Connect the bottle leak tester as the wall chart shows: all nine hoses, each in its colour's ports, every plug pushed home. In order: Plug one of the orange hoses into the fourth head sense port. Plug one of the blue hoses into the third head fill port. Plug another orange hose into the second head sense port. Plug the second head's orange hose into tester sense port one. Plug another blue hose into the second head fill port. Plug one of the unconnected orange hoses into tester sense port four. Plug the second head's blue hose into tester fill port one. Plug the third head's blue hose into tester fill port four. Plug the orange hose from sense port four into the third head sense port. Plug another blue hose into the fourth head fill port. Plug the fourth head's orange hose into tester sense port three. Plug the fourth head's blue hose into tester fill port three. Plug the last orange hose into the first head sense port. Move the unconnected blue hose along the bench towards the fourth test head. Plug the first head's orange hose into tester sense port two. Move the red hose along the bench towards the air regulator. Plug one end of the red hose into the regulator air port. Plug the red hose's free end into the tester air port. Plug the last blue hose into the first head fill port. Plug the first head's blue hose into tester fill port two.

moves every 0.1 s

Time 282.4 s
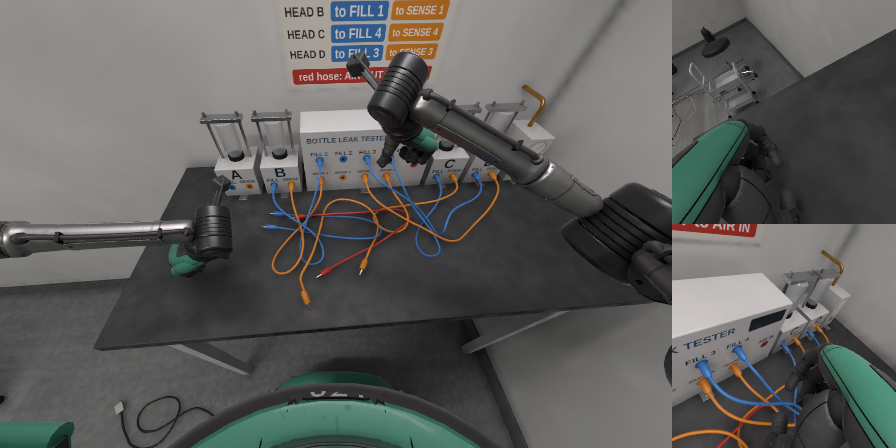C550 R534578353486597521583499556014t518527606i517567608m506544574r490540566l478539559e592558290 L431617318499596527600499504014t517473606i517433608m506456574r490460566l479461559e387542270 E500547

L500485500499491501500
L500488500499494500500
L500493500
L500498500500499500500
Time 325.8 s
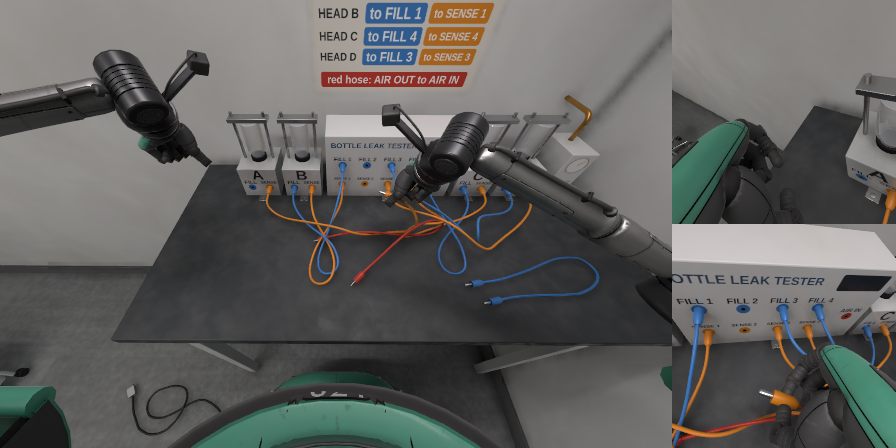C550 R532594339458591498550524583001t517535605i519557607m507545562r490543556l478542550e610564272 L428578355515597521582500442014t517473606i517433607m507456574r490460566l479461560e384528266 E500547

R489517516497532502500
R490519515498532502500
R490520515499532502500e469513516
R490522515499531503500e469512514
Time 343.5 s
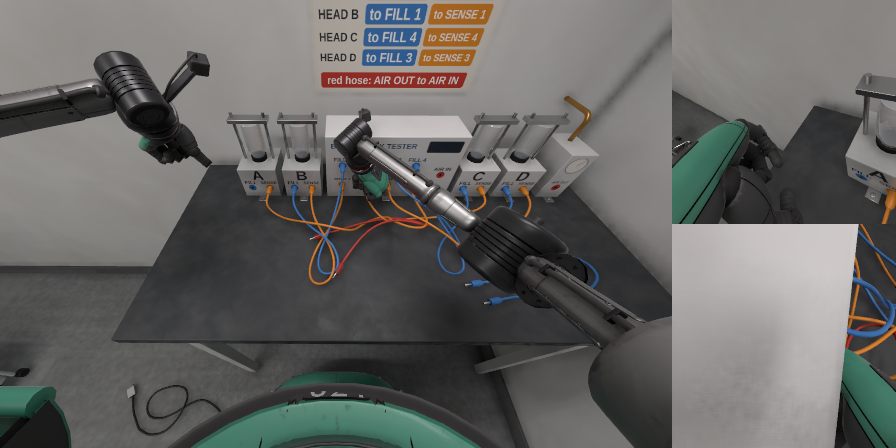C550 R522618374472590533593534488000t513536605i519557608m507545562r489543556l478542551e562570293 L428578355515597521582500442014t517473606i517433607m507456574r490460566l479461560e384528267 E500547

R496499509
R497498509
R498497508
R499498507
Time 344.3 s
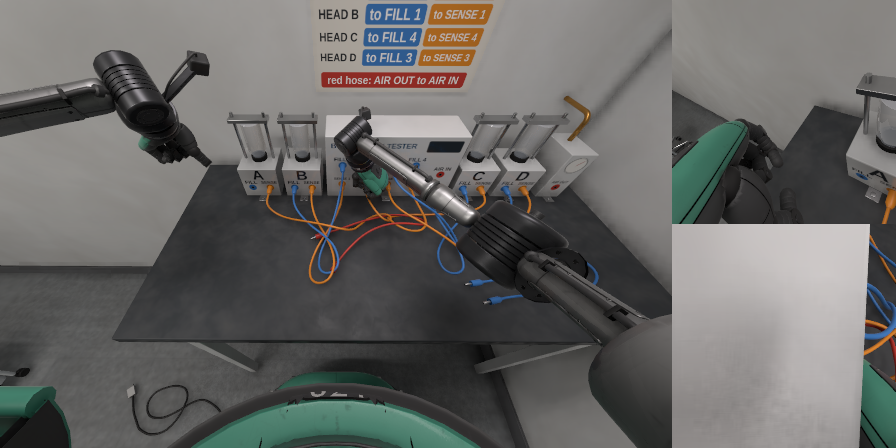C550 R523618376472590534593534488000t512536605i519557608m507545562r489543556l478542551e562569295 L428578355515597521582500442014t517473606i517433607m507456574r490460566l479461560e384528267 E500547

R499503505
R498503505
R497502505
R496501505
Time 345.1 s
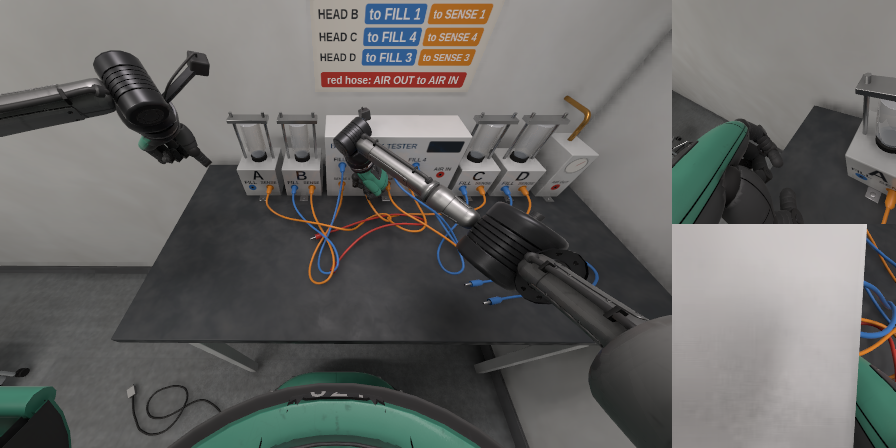C550 R522618375472590534593534488000t513536605i519557608m507545562r489543556l478542551e562569294 L428578355515597521582500442014t517473606i517433607m507456574r490460566l479461560e384528266 E500547

R500500495
hold
hold
R499500498t504518489i503482488 L502500493500508499500
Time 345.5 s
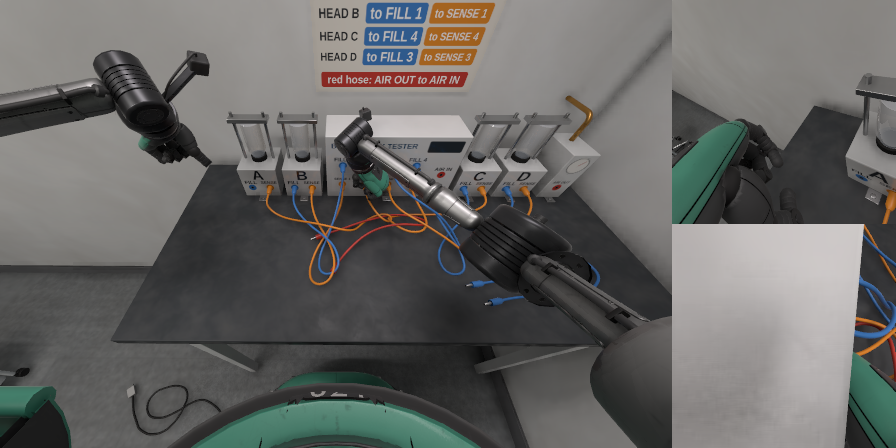C550 R523618374472590534593534488000t514536606i519557608m507545562r489543556l478542551e563570293 L428578355515597521582500442014t517473606i517433607m507456574r490460566l479461560e385528266 E500547

R499500499t501507497i501493497 L503502488499516498500
Rt500499500i500499500 L503504485499522497500
Ri500501500 L504505485498526496500
Rt501498499i500501499 L505507485497530496500
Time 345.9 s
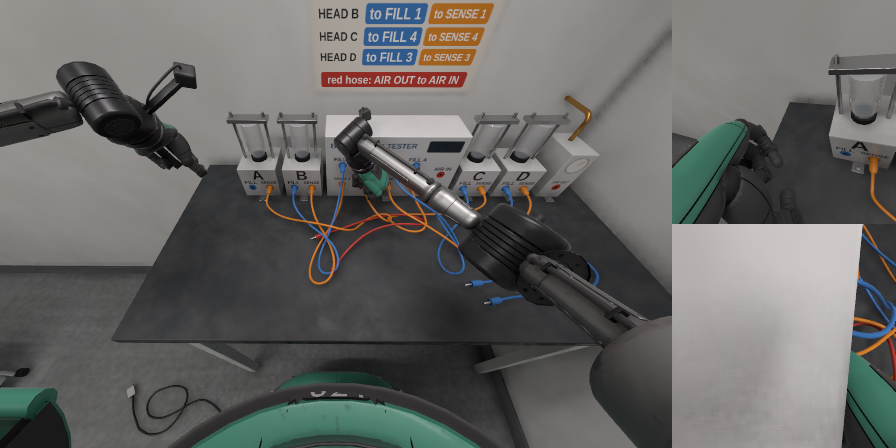C550 R522618374472590534593534489003t514534606i519559609m507545562r489543556l478542551e563570293 L430580350524596513560495420014t517473606i517433607m507456574r490460566l479461560e380531257 E500547

Rt500497500i500501499 L505508484497533497500
Rt500494501i499506499m500499502r500499501l500499501 L505508484497535497500
R500498499t501492501i498509499m500499505r500499502l501498504 L505508484496534497500
R501492495t502496500m500500506r500498506l501499503 L504508486496532497500
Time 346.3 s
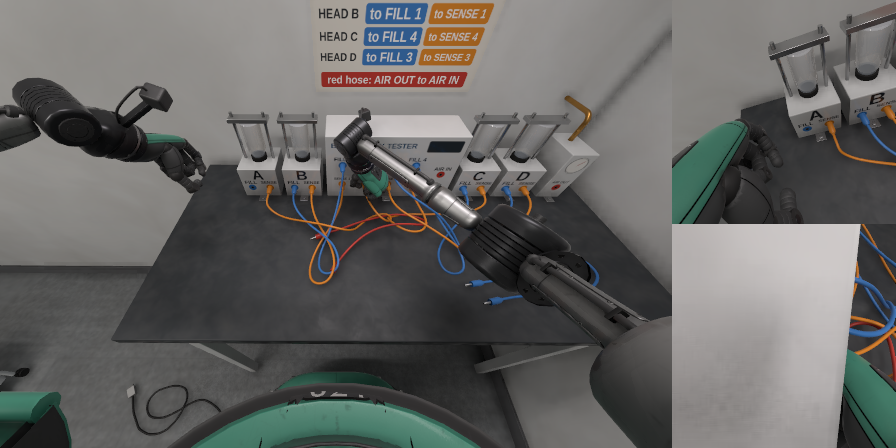C550 R522618374472590534593534489012t515528607i518565608m507544565r490542557l478541552e563570293 L433583342529595494515489402014t517473606i517433607m507456574r490460566l479461560e377533248 E500547

R501484490t502499500i499502500m500500506r500499504l501499505 L504508487496529498500
R501476486500497500500m499500506r501497504 L504507488497525499500
R502470484500492499500m499499505r501498503l500500503 L505507488497522499500
R503467481500483497500t501500500m500499503r500499503l500500502 L505507488497517499500
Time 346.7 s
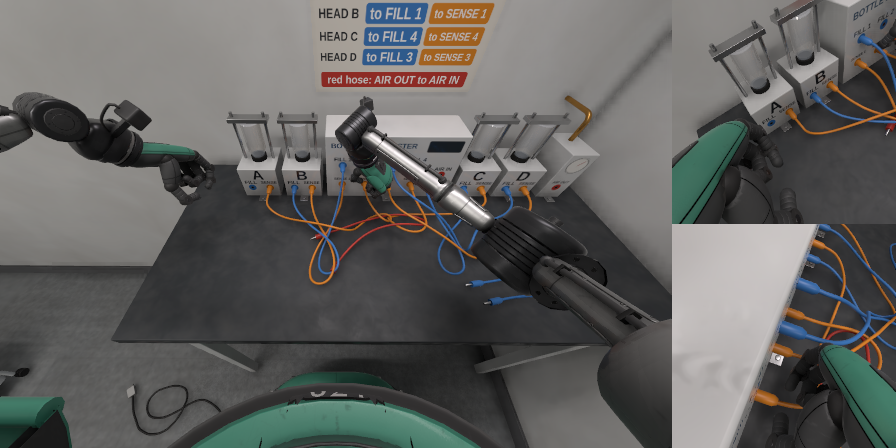C550 R523608369470590533594533494014t516527606i517567608m506544573r490539563l478540557e569570292 L434587336526594478477484404014t517473606i517433607m507456574r490460566l479461560e377534248 E500547

R503465479501474495500e532492497 L504507489498512500500
R504466478502468494500r500501502l501499502e537489495 L502505493499507500500
R505467478503465494500l501499501e538489492
R506470479504464495500e538490489
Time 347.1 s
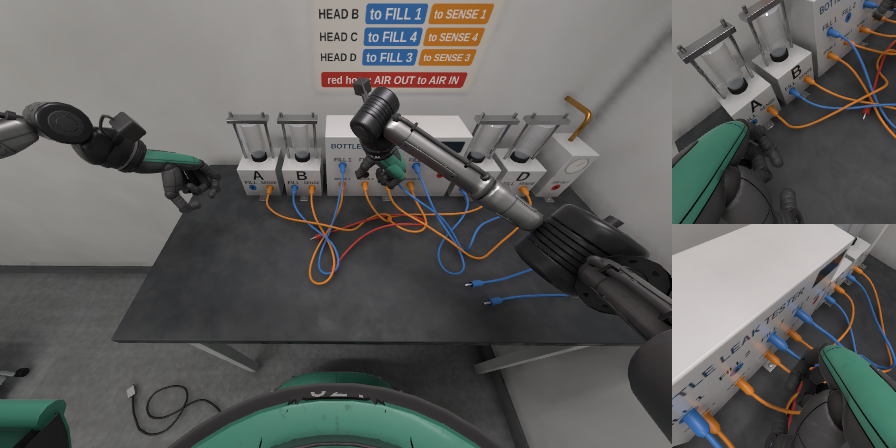C550 R524594359466591522590525536014t517527606i517567608m506543574r490540565l479539560e584567290 L435589333523594473465483408014t517473606i517433607m507456574r490460566l479461560e377534249 E500547

R506473480505464496500e538489486
R506477480505464496500e538490483
R507481479505465497500e537490480
R508487479506465498500
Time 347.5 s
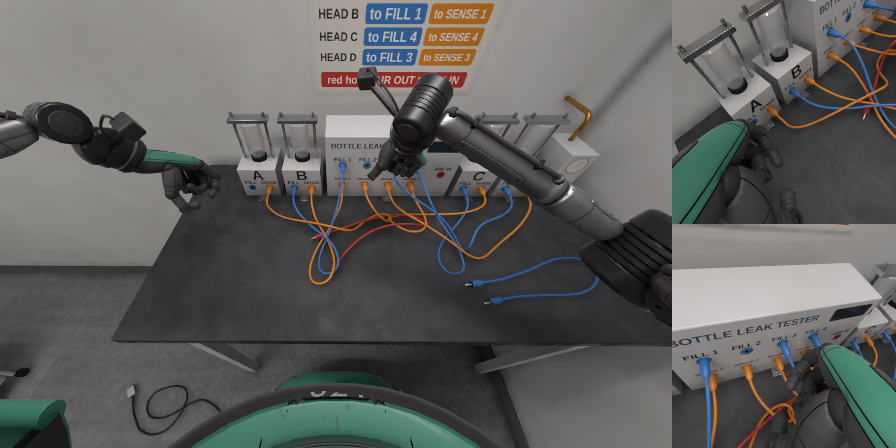C550 R527584350463592510560516578014t517527606i517567608m506543574r490540566l479539560e600562283 L435589333523593473466482408014t517473606i517433607m507456574r490460566l479461560e377534249 E500547

R509493480506464499500
R509504481506465500500
R509513482506466501500
R509522485506468502500
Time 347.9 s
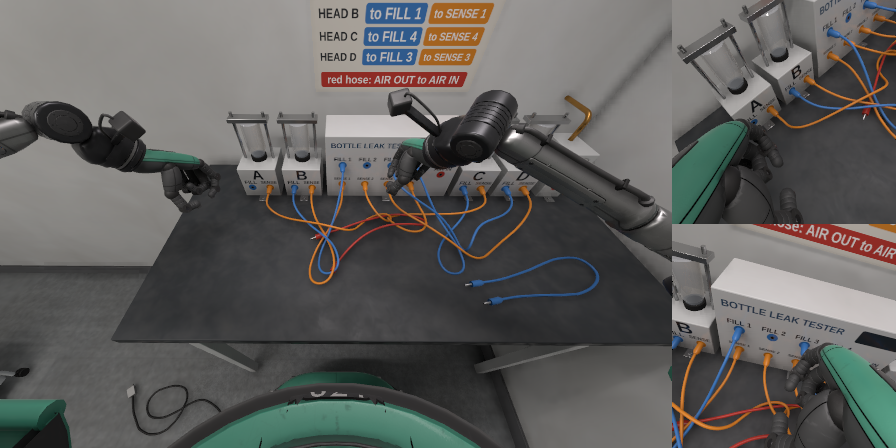C550 R530584342462592500519508598014t517527606i517567608m506543574r490540566l479539560e614560269 L435589333524594473466482408014t517473606i517433607m507456574r490460566l479461560e377534249 E500547

R507529488505471502500
R506533491504476502500
R505534494503481502500
R503532495501490502500
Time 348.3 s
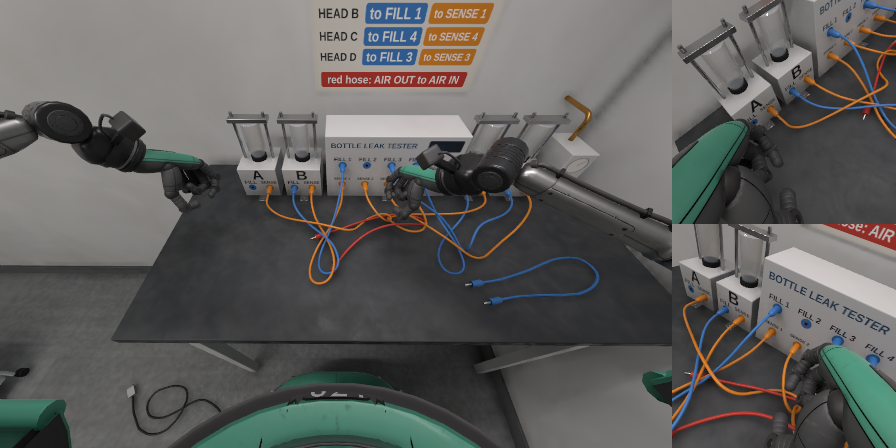C550 R533596337462592491479501598014t517527606i517567608m506543574r490540566l479539560e620560259 L435589333523594473466482408014t517473606i517433607m507456574r490460566l479461560e377534249 E500547

R502527496500497501500
R501515497
R501505499
hold
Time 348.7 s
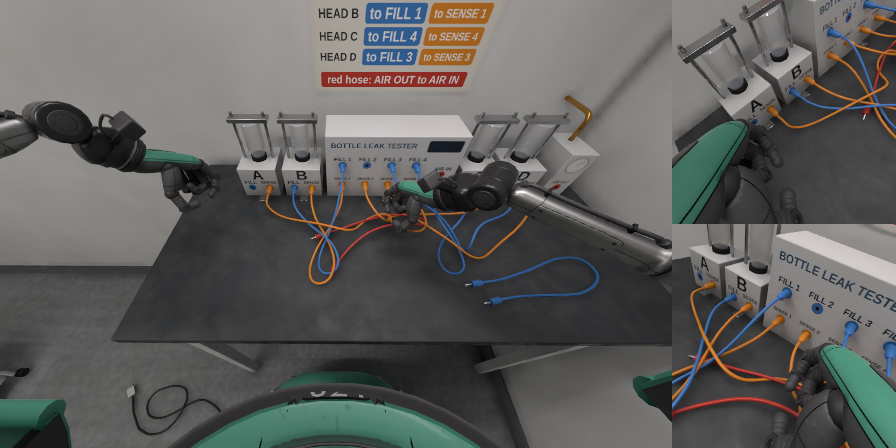C550 R534605335461591489473500596014t517527606i517567608m506543574r490540566l479539560e621561257 L435589333523594473466482408014t517473606i517433607m507456574r490460566l479461560e377534249 E500547

hold
hold
R497505504t500499500i500501500
R494510508
R494515509500501500500t500499500e493507507
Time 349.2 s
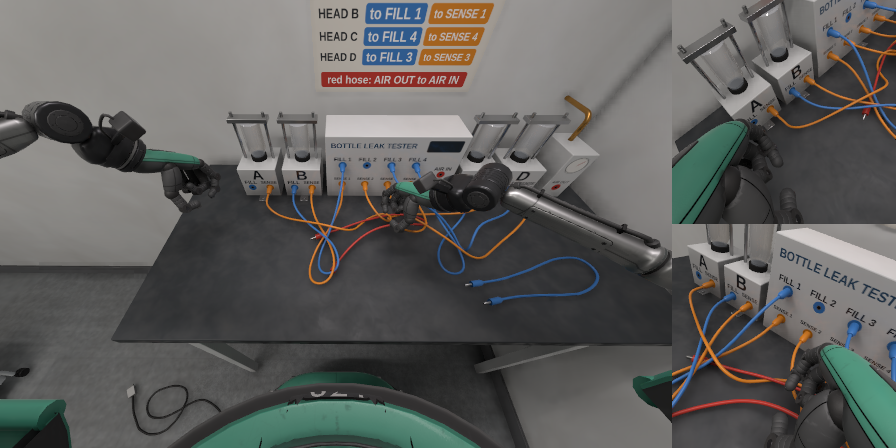C550 R532608337461591489473500596015t517526606i517568608m506543574r490540566l479539560e619563259 L435589333523594474466482408014t517473606i517433607m507456574r490460566l479461560e377534249 E500547

R496518507
R498518505501501500500
R498517502
R499515501
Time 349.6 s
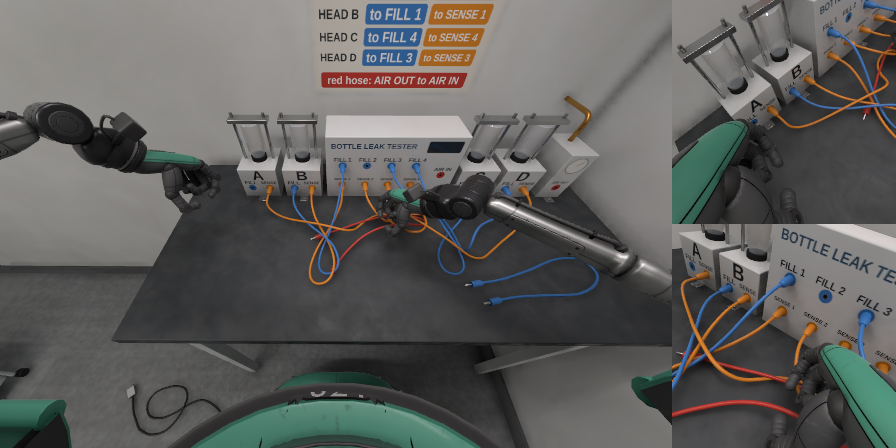C550 R531615339461591490474500597015t517526606i517568608m506543574r490540566l479539560e617566260 L435589333523594473466482408014t517473606i517433607m507456574r490460566l479461560e377534249 E500547

R499513501
R500511501
R500509500
R500505500
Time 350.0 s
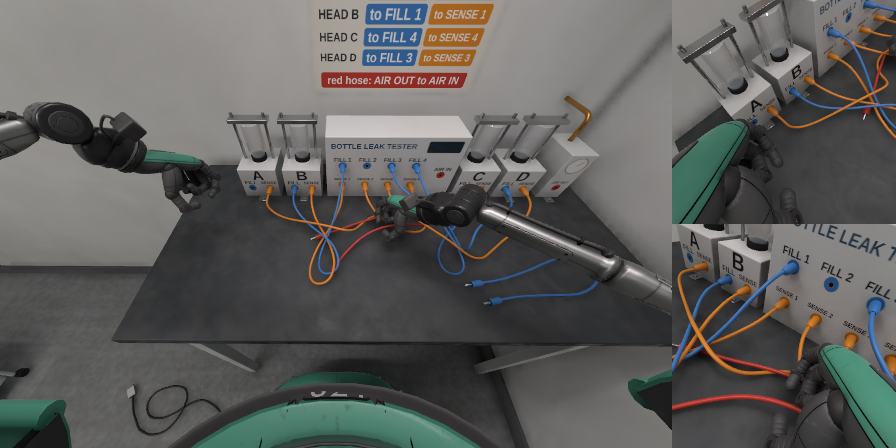C550 R531620339461591490474500597015t517526606i517568608m506543574r490540566l479539560e616568260 L435589333523594473466482408014t517473606i517433607m507456574r490460566l479461560e377534249 E500547

hold
hold
Rt500503500i500497500
Rt500505500i500495500
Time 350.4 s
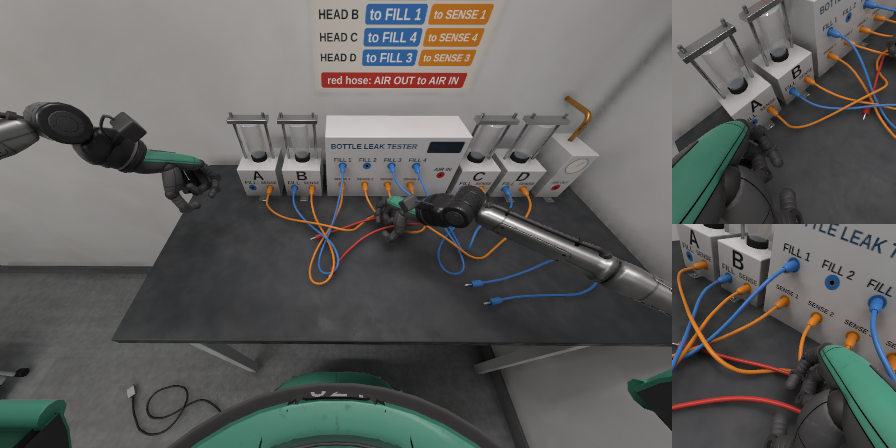C550 R531621340461591490475500597015t517526606i517568608m506543574r490540566l479539560e616568260 L435589333523594473466482408014t517473606i517433607m507456574r490460566l479461560e377534249 E500547

Ri501495500
Ri501494500
Rt500502500i501495500
Rt500502500i500494500
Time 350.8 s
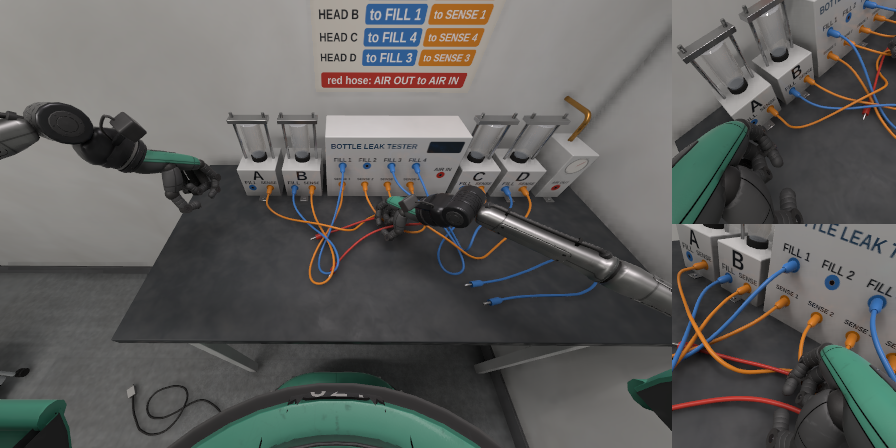C550 R531621340461591490475500597006t517531607i518560608m506543574r490540566l479539560e616568260 L435589333523594473466482408014t517473606i517433607m507456574r490460566l479461560e377534249 E500547

Rt500503500i500494500
Rt500503500i500494500
Rt500503500i501494499
Rt500504500i501494499
